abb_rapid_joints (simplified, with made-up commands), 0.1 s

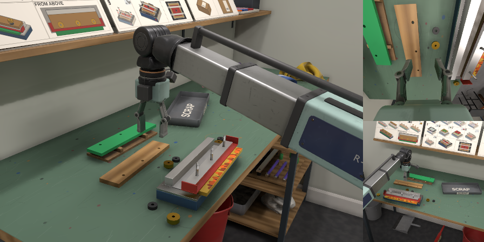R joints 12 102 127 127 0 -102 -107, 734 -145 109, 0 0 -100, -100 -8 0, 53. Torso joints 495. Base. Camera 235 565 469, 47 -81 -36, -86 -51 3
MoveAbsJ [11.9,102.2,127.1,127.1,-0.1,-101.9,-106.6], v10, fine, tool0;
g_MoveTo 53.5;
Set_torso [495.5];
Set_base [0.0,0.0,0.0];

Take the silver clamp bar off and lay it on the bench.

MoveAbsJ [14.0,103.9,101.2,101.3,0.1,-103.8,-108.6], v1500, fine, tool0;
g_MoveTo 50.5;
Set_base [0.0,0.1,0.0];
